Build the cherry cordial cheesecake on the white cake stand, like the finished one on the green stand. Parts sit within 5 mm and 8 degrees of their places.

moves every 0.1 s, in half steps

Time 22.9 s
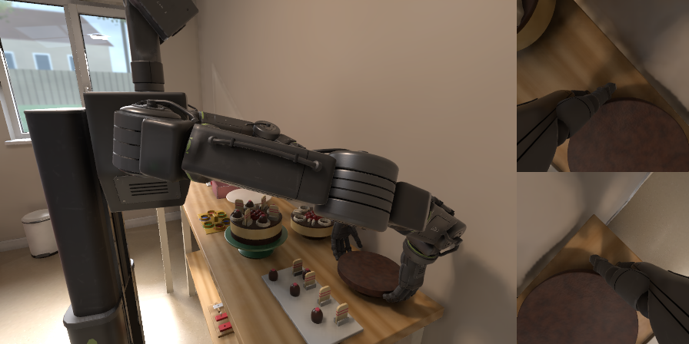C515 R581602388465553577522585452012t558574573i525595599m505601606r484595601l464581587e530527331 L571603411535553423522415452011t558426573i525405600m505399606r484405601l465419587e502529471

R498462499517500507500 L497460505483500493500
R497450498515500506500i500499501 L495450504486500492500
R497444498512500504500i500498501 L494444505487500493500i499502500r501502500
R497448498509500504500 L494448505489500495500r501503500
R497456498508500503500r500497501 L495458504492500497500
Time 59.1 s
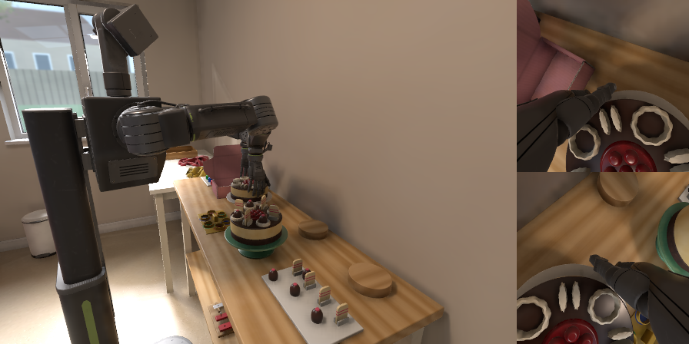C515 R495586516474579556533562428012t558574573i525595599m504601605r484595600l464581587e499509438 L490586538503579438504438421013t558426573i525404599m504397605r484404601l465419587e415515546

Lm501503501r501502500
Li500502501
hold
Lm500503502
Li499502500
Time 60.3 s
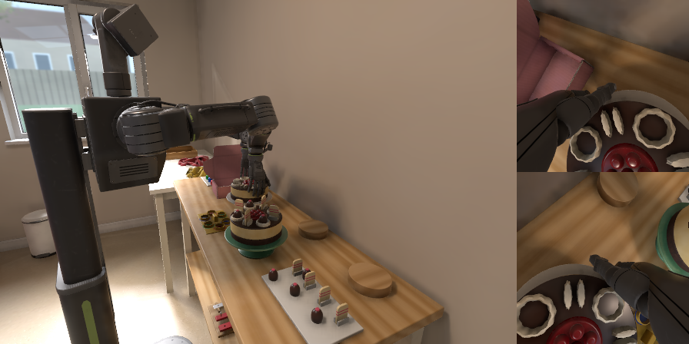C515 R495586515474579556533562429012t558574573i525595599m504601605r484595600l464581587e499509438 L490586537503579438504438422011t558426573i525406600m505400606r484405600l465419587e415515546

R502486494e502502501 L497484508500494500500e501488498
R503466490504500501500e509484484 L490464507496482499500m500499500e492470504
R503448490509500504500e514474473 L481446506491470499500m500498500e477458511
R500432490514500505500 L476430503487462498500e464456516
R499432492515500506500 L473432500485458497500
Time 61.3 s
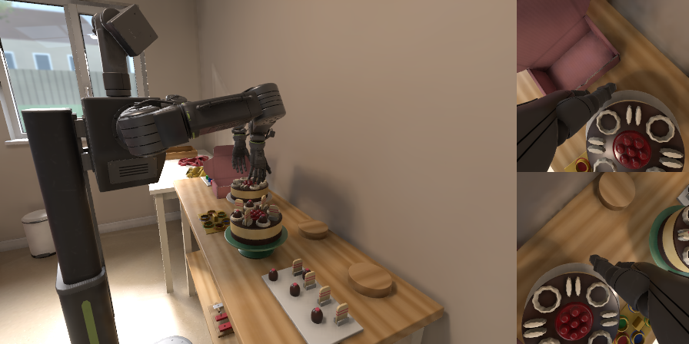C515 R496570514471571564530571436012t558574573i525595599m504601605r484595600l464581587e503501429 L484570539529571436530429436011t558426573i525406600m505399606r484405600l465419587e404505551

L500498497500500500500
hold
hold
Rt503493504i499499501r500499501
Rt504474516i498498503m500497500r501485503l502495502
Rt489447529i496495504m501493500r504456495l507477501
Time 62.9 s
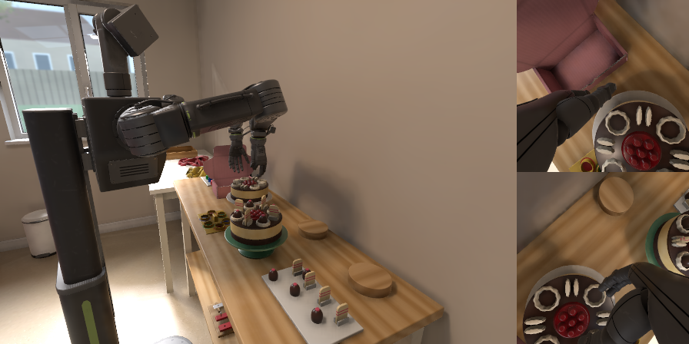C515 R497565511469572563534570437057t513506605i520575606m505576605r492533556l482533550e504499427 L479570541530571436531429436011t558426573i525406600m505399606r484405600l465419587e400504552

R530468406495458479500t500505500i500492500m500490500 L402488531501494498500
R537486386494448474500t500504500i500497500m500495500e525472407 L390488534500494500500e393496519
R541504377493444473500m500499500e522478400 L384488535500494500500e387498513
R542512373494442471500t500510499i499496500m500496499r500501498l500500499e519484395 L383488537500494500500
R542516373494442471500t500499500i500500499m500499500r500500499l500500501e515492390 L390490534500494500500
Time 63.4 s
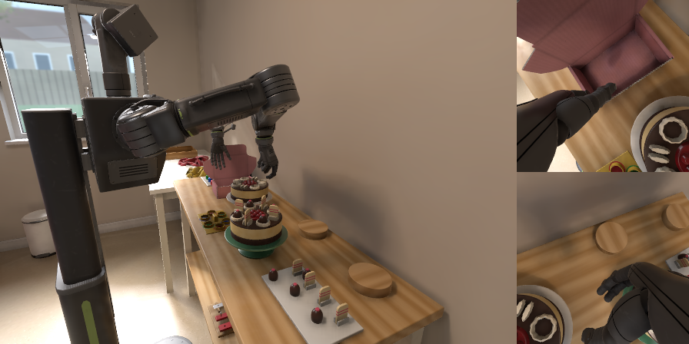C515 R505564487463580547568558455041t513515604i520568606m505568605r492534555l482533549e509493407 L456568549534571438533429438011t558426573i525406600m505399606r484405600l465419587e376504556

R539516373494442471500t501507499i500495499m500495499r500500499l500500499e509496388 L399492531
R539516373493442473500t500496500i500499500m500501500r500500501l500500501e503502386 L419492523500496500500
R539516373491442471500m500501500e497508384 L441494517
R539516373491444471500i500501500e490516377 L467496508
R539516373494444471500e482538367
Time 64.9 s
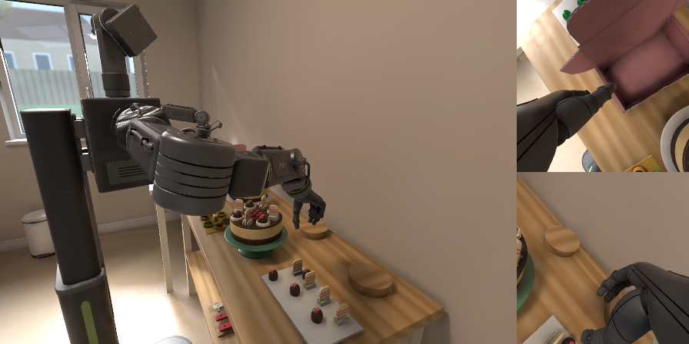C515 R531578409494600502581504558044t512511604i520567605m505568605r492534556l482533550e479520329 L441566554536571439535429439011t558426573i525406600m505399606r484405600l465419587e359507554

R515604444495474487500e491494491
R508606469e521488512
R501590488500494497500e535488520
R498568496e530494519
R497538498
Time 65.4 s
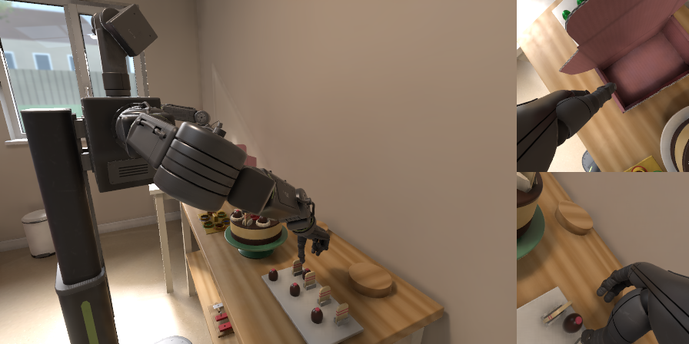C515 R533599402499600500574501567044t512511604i520567605m505568605r492534556l482533550e481519331 L442567554536571439535429439011t558426573i525406600m505399606r484405600l465419587e359507554

hold
R497504498
hold
hold
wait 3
R499498502 L497500500
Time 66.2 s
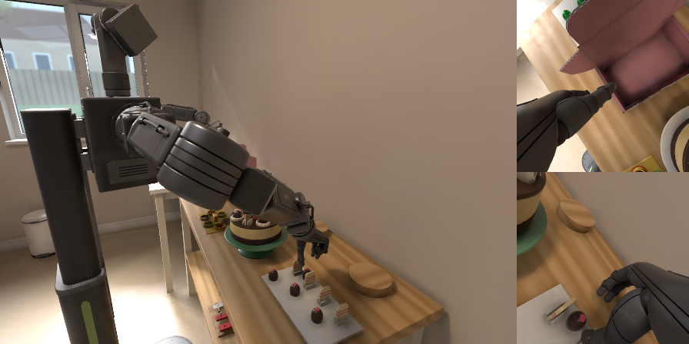C515 R533601401500600500574500567044t512511604i520567605m505568605r492534556l482533550e482519331 L441566554536571439535429439011t558426573i525406600m505399606r484405600l465419587e359507554

R498498503
hold
hold
hold
R497512498t500503500i500498500m500498500
R497528498t500506500i500495500m500495500
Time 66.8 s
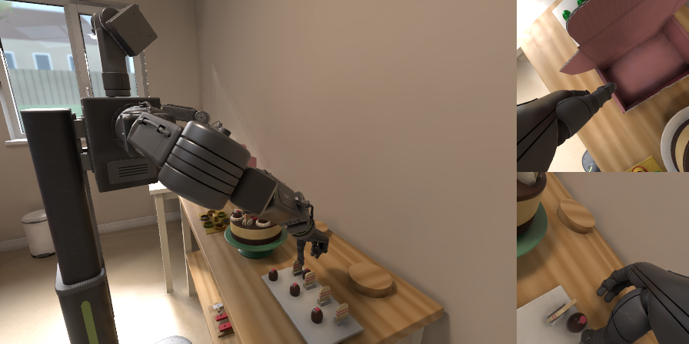C515 R533601402500600500574500567044t512511604i520567605m505568605r492534556l482533550e482519332 L441567554536571439535429439011t558426573i525406600m505399606r484405600l465419587e359507554

R497542498
R498548499t500504500i500495500m500495500
R498546499500500497500t500504500i500496500m500495500
R498538499t500504500i500496500m500496500
R498524499t500504500i500496500m500496500
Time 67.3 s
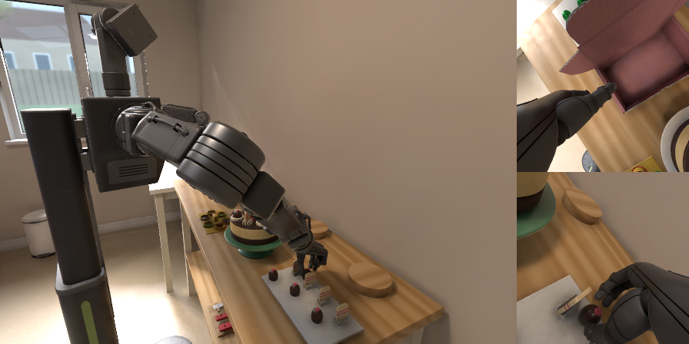C515 R533610402500600500574500567029t513518604i520560605m505560605r492534556l482533550e487520335 L442567554536571439535429439011t558426573i525406600m505399606r484405600l465419587e359507554

Rt500504500i500496500m500496500
Rt500504500i500496500m500496500
Rt500499500i500501500m500496500
Rt500502500i500499500m500499500
Rt500507498i500497499m500498499r500500498l500500499
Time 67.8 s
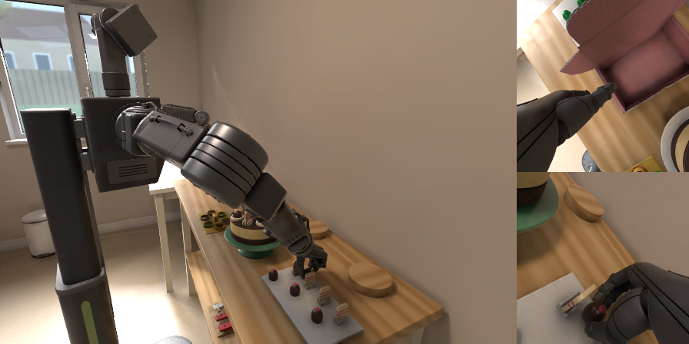C515 R533612402501600500574500567023t513521605i520557605m505555605r492534556l482533550e488520336 L441567554536571439535429439011t558426573i525406600m505399606r484405600l465419587e359507554

Rm500499499l500500498
Rt500506499r500500497
Rm500497499l501500498
Rt501505499r500500498l501500498
R498492499r500500498
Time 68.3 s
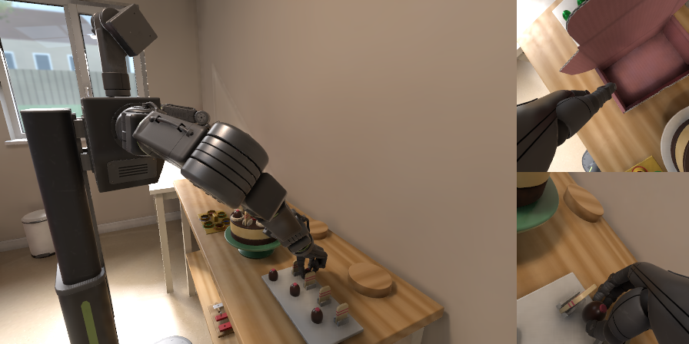C515 R533612402501600500574500567021t512522604i520557605m505556605r492534552l483533548e488520336 L441567554536571439535429439011t558426573i525406600m505399606r484405600l465419587e359507554

R498478499l500501498
R498456499
R498432499t500506499r499501499
R497406500
R497386500
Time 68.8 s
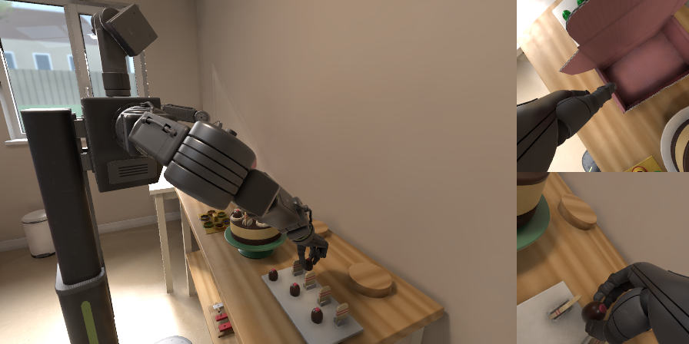C515 R533602402501600500574500567021t513522604i520557605m505555605r491534550l482534546e482519332 L441567554536571439535429439011t558426573i525406600m505399606r484405600l465419587e359507554

R497374500i499497500r500501499
R497366500t501507498i499496499m500497499l500500499
R495368511t501508498r500501499
R492372529r500500499l500501499
R485394556m500496499r500500499
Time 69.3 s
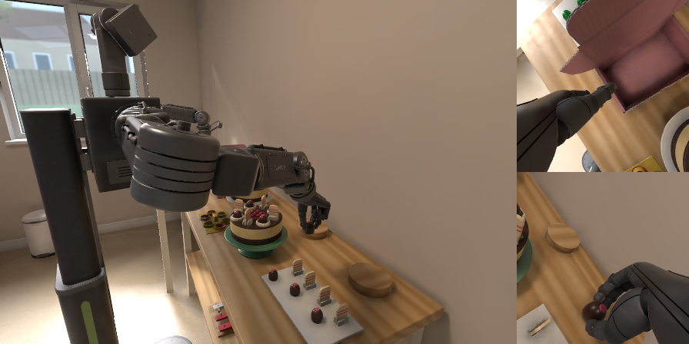C515 R532575403501600500574500567021t513523604i520556605m505555605r492535549l482534545e474517326 L441567554536571439535429439011t558426573i525406600m505399606r484405600l465419587e359507554

R479424588
R474458612
R472486625
R470504628
R467512632
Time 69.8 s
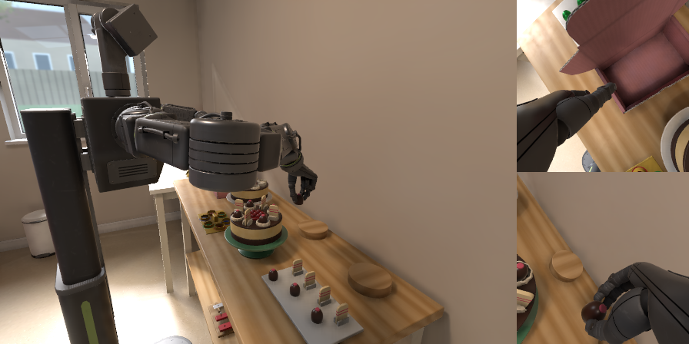C515 R528566426500600499574500567021t513523604i520556605m505555605r492535549l482535544e490515338 L442567554536571439535429438011t558426573i525406600m505399606r484405600l465419587e359507554

R466514630502502501500
R466514630e585496618
R466512630e574496627
R468512630e565498633
R468512630e554502637
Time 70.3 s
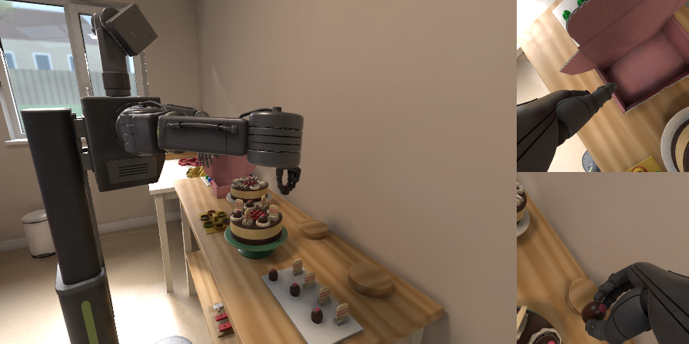C515 R521569454500600499575501566021t513523604i520556605m505555605r492535549l482535544e507514363 L441567554536571439535429438011t558426573i525406600m505399606r484405600l465419587e359507554

R467514629e543504639
R467514629
R467514629t499508499l500500499
R468512630
R470512628
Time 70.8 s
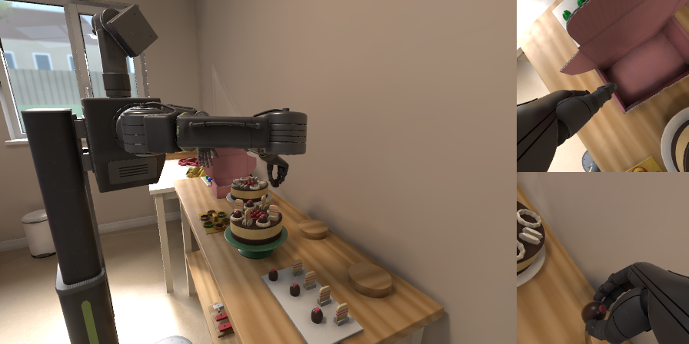C515 R514572483500600499575501566021t512523605i520556605m505555605r492535549l482535544e513516393 L441567554536571439535429438011t558426573i525406600m505399606r484405600l465419587e359507554

R470512628e485514634
R470514628e476510630
R468514627e464514632
R468514627e456516623
R471512622e448518618
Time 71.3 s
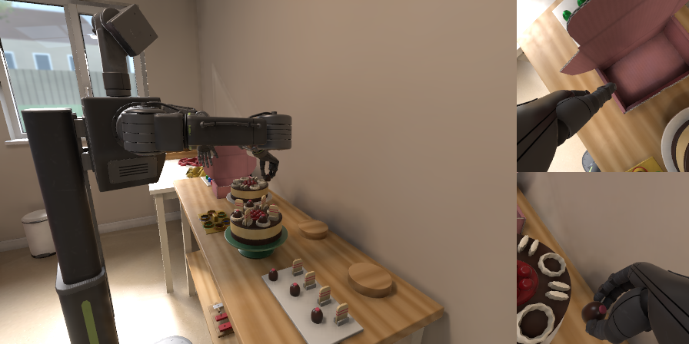C515 R508575511499600499575501566021t512523605i520556605m505555605r492535549l482535543e508519422 L441567554536571439535429439011t558426573i525406600m505399606r484405600l465419587e359507554

R473510616e441518610
R479508598e442516594
R484506574e451512568
R490504545t501508498e466510544
R498500520e482504522
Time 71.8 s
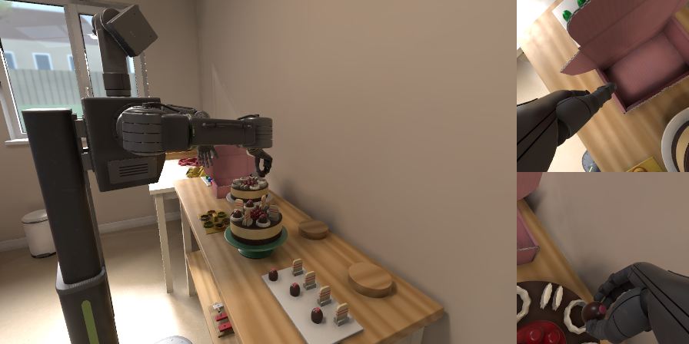C515 R503577531499600499575501566021t512523605i520556605m505555605r492535549l482535543e497522441 L441567554536571439535429439011t558426573i525406600m505399606r484405600l465419587e359507554

Rt501507498i500497500m500497499
Rl501500501
hold
Rt500505498r500500501
hold
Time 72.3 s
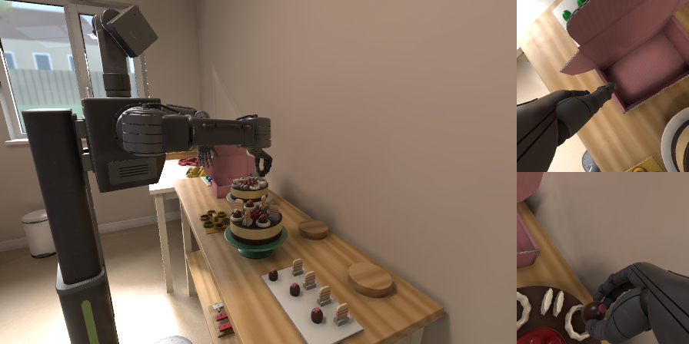C515 R503578532500600500575500566021t513522604i520556605m505555605r492535549l482535544e496522441 L441567554536571439535429439011t558426573i525406600m505399606r484405600l465419587e359507554

Rt501506499l500499501
R499498494i499498499m500498499
R500498493
hold
hold
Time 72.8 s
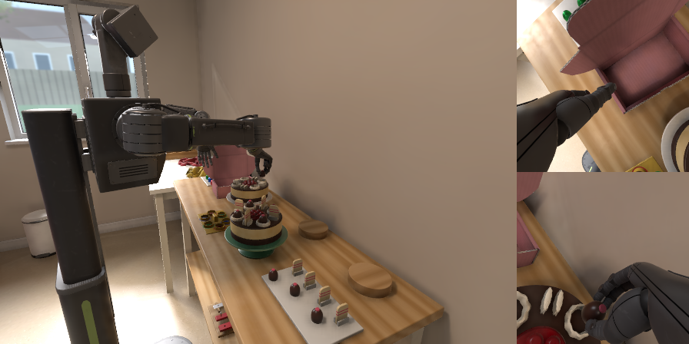C515 R503578532500600500575500566021t513523605i520557605m505556605r492535550l482534545e497522441 L441567554536571439535429439011t558426573i525406600m505399606r484405600l465419587e359507554

hold
R498508496
R497516498500498500500
R497522498
R497522498
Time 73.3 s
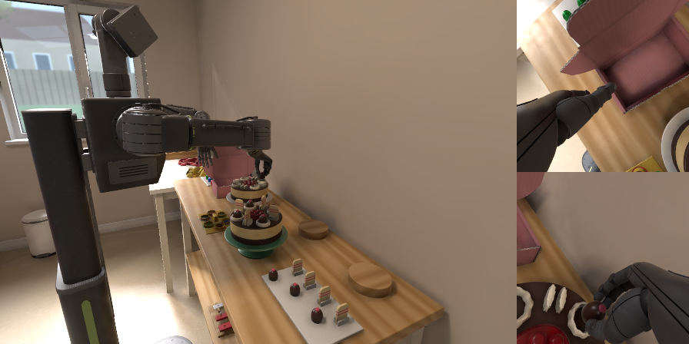C515 R503580532500600500574500567021t513523605i520557605m505556605r492535550l482534545e496523441 L441567554536571439535429439011t558426573i525406600m505399606r484405600l465419587e359507554

R498520496
R498516496
R500510497
hold
hold
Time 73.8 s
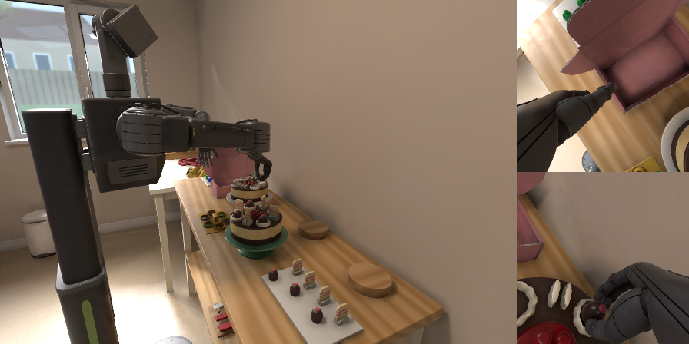C515 R503583532500600500574500567021t513523605i520557605m505556605r492535550l482534545e496525441 L441567554536571439535429439011t558426573i525406600m505399606r484405600l465419587e359507554

hold
Rt500504499
R501498496503500500500t500501500i500499500m500499500
Rt500499500i500501500m500501500
R499496494t500499500i500502500m500502500
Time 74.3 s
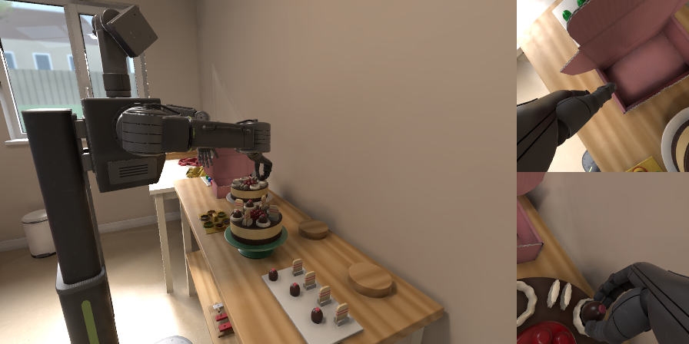C515 R503583532500600501574500567023t513521605i520557605m505556605r492535550l482534545e496525441 L441567554536571439535429439011t558426573i525406600m505399606r484405600l465419587e359507554

R498484496t500498500i500502500m500502500
R499468494t500498500i500503500m500503500
R501450478500496500500t500493500i500507500m500507500r500500502l500500501
R501440454500492500500t500491500i500509500m500509500r500499504l500499502
R505448417500488500500i500506500l501498503e552466424
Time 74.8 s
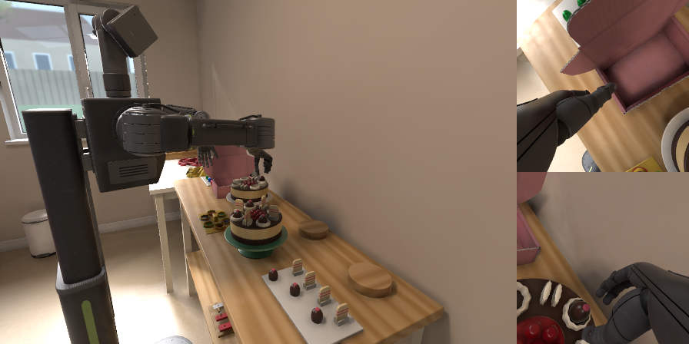C515 R503576529500600501573499568037t513515605i520565605m505564605r492535552l482533546e499522438 L441567555536571439535429439011t558426573i525406600m505399606r484405600l465419587e359507554

R504464387500482500500m500504500r500499503l501499502e561466394
R507478367499478502500r500500502
R505486359499476502500l500500501
R504490357499476502500r500500501l500500501
R504490357497476500500
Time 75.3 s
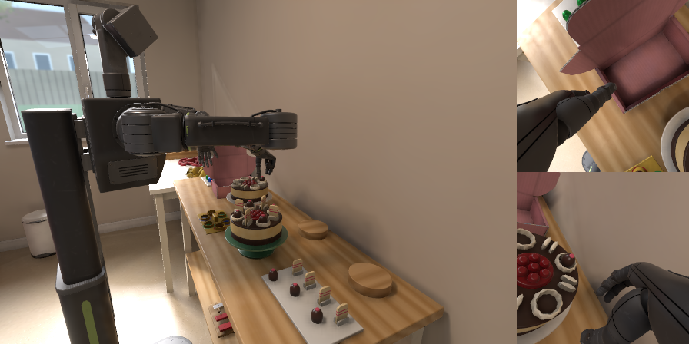C515 R505571500500600502561499580044t513511605i520567605m505568605r492534555l482532549e511517411 L441567554536571439535429439011t558426573i525406600m505399606r484405600l465419587e359507554

R505490359497476500500e518486355
R505490359499476502500l500501501e506486351
R506492357499476502500e493488348
R505492356499476502500e480494343
R505492356499476502500e464494344
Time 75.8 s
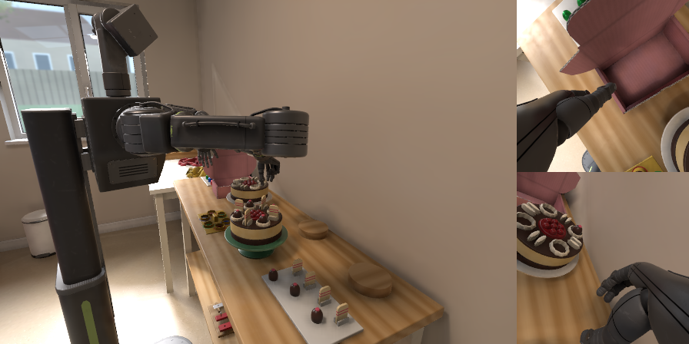C515 R506569471500600501546499589044t513511605i520567605m505568605r492534555l482533550e512515379 L441567554536571439535429439011t558426573i525406600m505399606r484405600l465419587e359507554

R504492357499474502500e449494345 Le504498501
R505492359499474502500
R505492359499476502500
R504490360500476500500
R504490360498476499500
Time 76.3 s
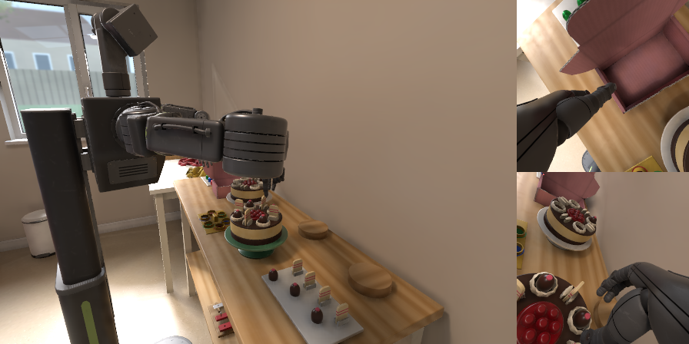C515 R507567441500600501529499596044t513511605i520567605m505568605r492534555l482533550e498514347 L441567554536571439535429439011t558426573i525406600m505399606r484405600l465419587e359507554

R504490360498476499500
R505492359499476502500
R507498360499476502500
R506512364499476502500e389516432
R505542380500478500500e409516452
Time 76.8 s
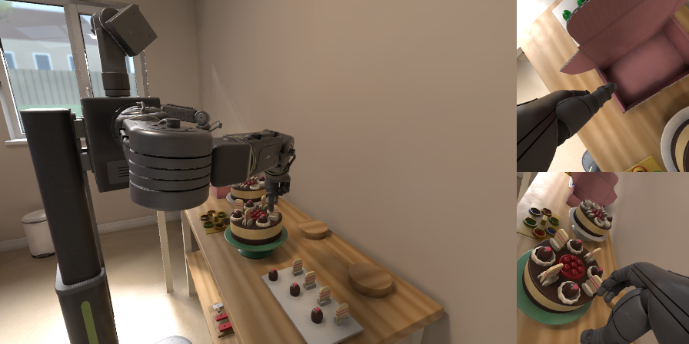C515 R509567412500600501512499599044t513511605i520567605m505568605r492534555l482533550e473517326 L441567554536571439535429439011t558426573i525406600m505399606r484405600l465419587e359507554

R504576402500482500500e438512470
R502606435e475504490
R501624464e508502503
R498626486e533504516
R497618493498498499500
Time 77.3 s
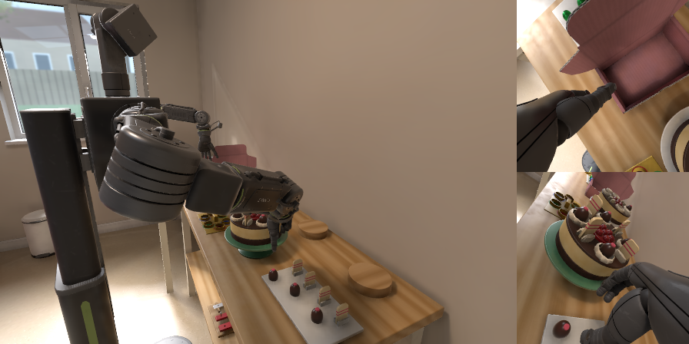C515 R509591401500600501506499600044t513511605i520567605m505568605r492534555l482533550e468518323 L441567554536571439535429439011t558426573i525406600m505399606r484405600l465419587e359507554

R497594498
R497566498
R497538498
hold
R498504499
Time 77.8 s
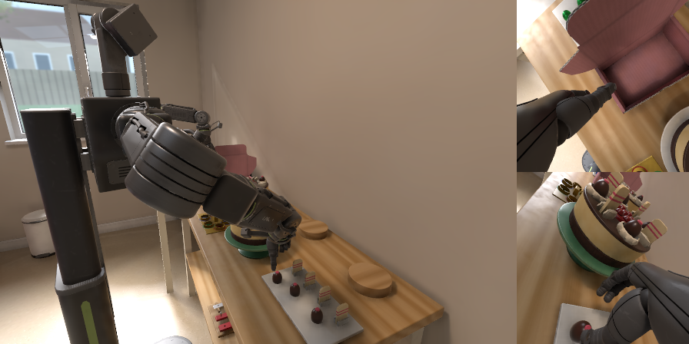C515 R509602401500600501505499600044t513511605i520567605m505568605r492534555l482533550e474519327 L441567554536571439535429438011t558426573i525406600m505399606r484405600l465419587e359507554

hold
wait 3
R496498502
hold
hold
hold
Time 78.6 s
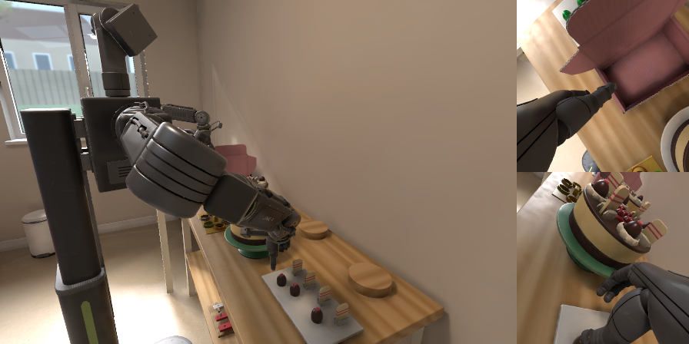C515 R509602402500600501505499600044t513511605i520567605m505568605r492534555l482533550e475519327 L441567554536571439535429439011t558426573i525406600m505399606r484405600l465419587e359507554

hold
R511498488
R522496479
R530494472500502500500
R528494471
R520496480
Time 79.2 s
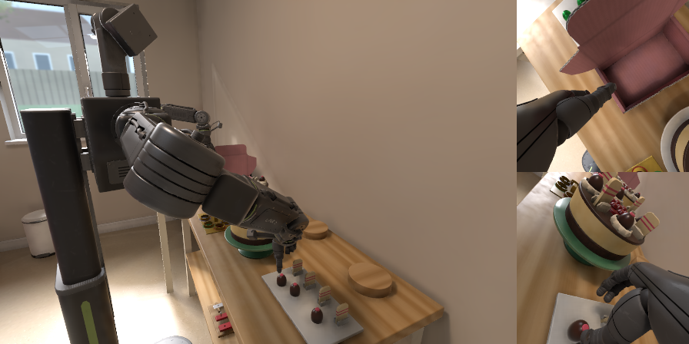C515 R513601398500600501506499600044t513511605i520567605m505568605r492534555l482533550e474519326 L441567554536571439535429439011t558426573i525406600m505399606r484405600l465419587e359507554

R509496487
hold
hold
hold
R498514499t500503500i500497500m500497500
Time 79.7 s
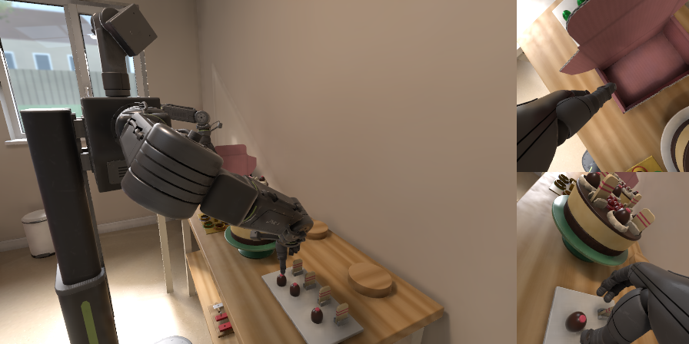C515 R515601396500600501506499600044t513511605i520567605m505567605r492534555l482533550e473519326 L441567554536571439535429439011t558426573i525406600m505399606r484405600l465419587e359507554

R497528500497500500500t500505500i500495500m500495500
R498542499t500505500i500495500m500495500
R497548500t500505500i500495500m500495500
R498546499t500505500i500495500m500495500
R497540500t500505500i500495500m500495500
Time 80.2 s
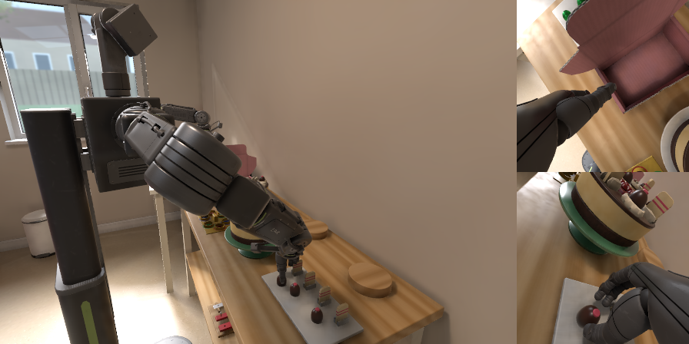C515 R515609396500600499506501600030t513518605i520560605m505560605r492534555l482533550e479519329 L442567554536571439535429439011t558426573i525406600m505399606r484405600l465419587e359507554

R498524499t500505500i500495500m500495500
Rt500505500i500495500m500495500
Rt500506500i500495500m500495500
Rt500502499i500499500m500499500
Rt500507498i499497499m500498499r500500499l500500499
Rt500509497m500497498r500500497l500500498
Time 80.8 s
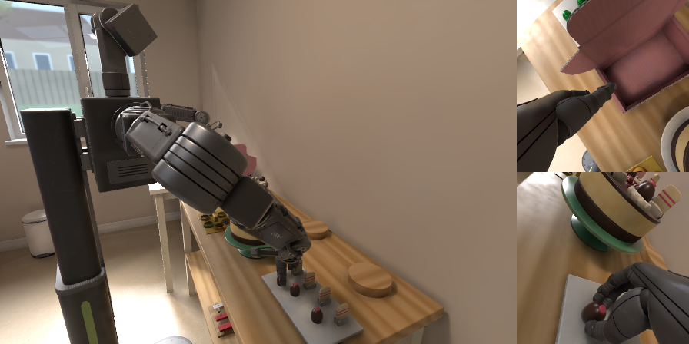C515 R515612396500600499506501600022t513521605i520556606m505555605r492534555l482533550e481519331 L441567554536571439535429439011t558426573i525406600m505399606r484405600l465419587e359507554

Rt501510498i499495499m500496499
R498500499t501509498m500496499r500500498l501500498
R498492499r500500498l501500498
R498478499r500500498
R498454499
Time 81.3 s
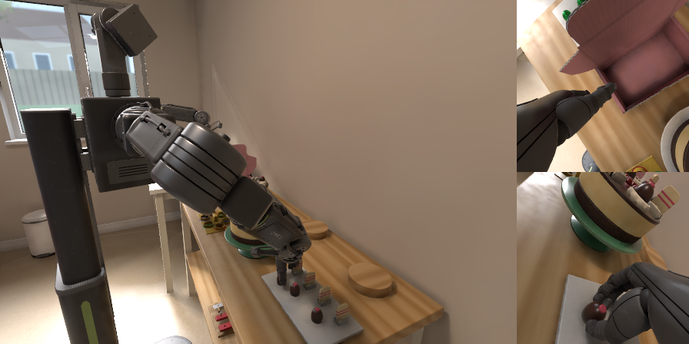C515 R515611396500600499506501600021t513522605i520556606m506555605r492534551l483533547e480519330 L441567554536571439535429439011t558426573i525406600m505399606r484405600l465419587e359507554

R498428499r500500498l500500498
R496404499
R497382500
R497368500
R497362500
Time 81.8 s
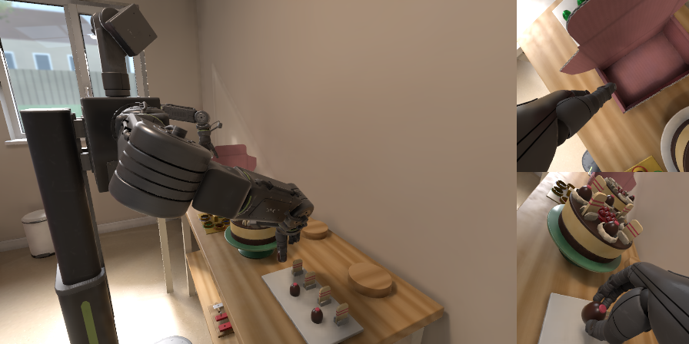C515 R515591396500600499506501600021t513522605i520556606m506555605r492534549l482533545e469518324 L441567554536571439535429439011t558426573i525406600m505399606r484405600l465419587e359507554

R495364514r500501499l500501499
R490372535
R483394564
R476426596
R471458619
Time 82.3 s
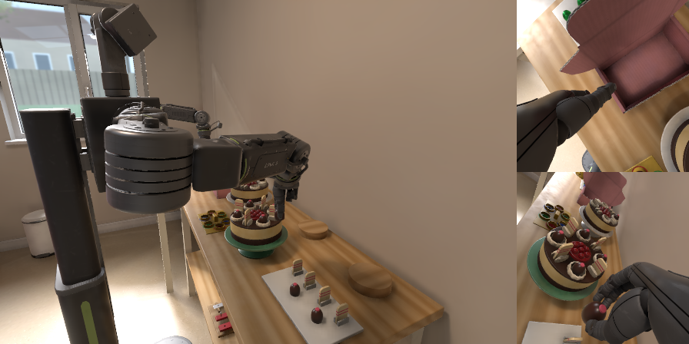C515 R513566406500600499506501600021t513522605i520556606m506555605r492535548l482534544e469516324 L441567554536571439535429438011t558426573i525406600m505399606r484405600l465419587e360507554

R467484632
R465498635
R465504635503498500500
R464506636
R465506638e604498609
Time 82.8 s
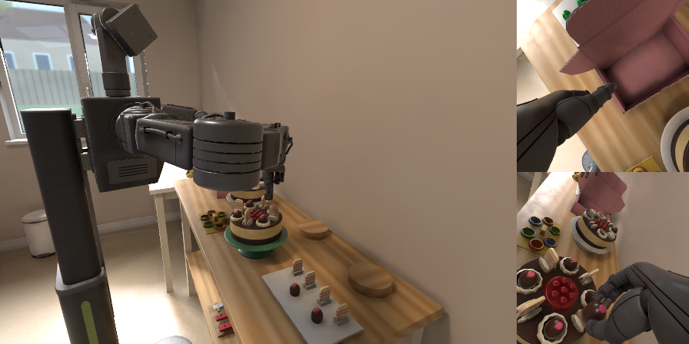C515 R506565434500600499505501600021t513522605i520556606m506555605r492535548l482534544e491515339 L441567554536571439535429438011t558426573i525406600m505399606r484405600l465419587e359507554

R465506638e595496622
R467504636e586494631
R465506635
R465506635
R465506635
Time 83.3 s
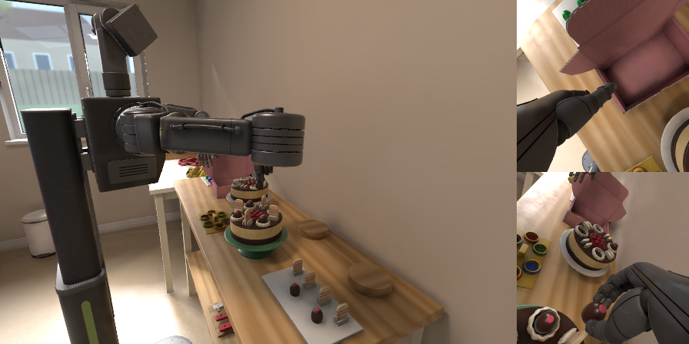C515 R499566463500600499505501600021t513522605i520556606m506555605r492535548l482534544e509515366 L441567554536571439535429438011t558426573i525406600m505399606r484405600l465419587e359507554

R467506636
R467506636e523502650
R467506636
R467506636
R465506635
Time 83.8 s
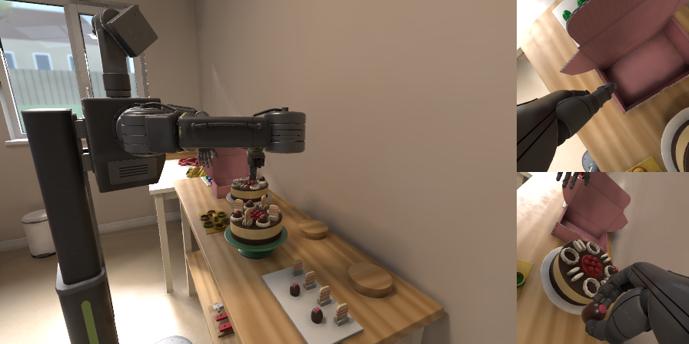C515 R493568493500600499505501600021t513522605i520556606m506555605r492535548l482534544e513516398 L441567554536571439535429439011t558426573i525406600m505399606r484405600l465419587e359507554

R466506633
R468506634e466506633
R468508634
R468508634
R470516628
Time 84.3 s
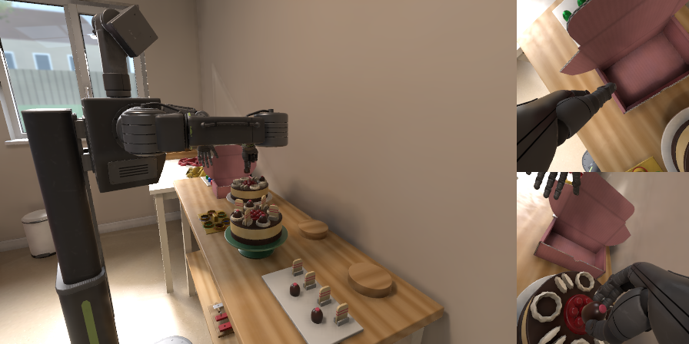C515 R486569522500600499505501600021t513522605i520556606m506555605r492535548l482534544e506518427 L441567554536571439535429439011t558426573i525406600m505399606r484405600l465419587e359507554

R472526618
R478536590
R486542554
R495536524504500498500
R501524506
